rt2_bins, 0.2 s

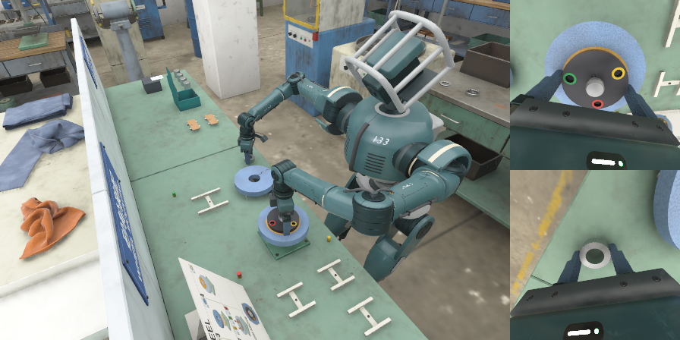R 310 -506 14, 0 -2 -100, 62 78 -2, 51. L 410 -23 110, 1 -1 -100, 35 94 0, 110. Base. Camera 771 587 912, -31 -71 -63, -89 45 -6

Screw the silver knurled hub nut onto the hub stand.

0 128 128 133 128 128 128 162 127 128 133 128 128 128 0 128 128 128
